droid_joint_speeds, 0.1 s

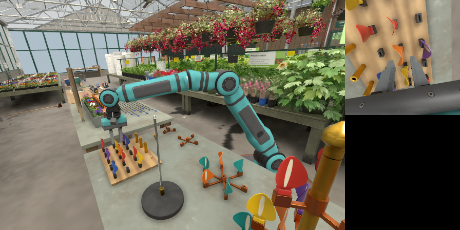R joints 46 29 68 1 80 64, 678 -643 126, 4 -2 -100, 93 -36 5, 29. Base. Camera 1072 18 509, -75 -56 -35, -58 81 -5

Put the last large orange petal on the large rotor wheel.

[0.00, 0.01, 0.06, 0.00, -0.07, 0.00, 0.74, 0.000, 0.000, 0.00]
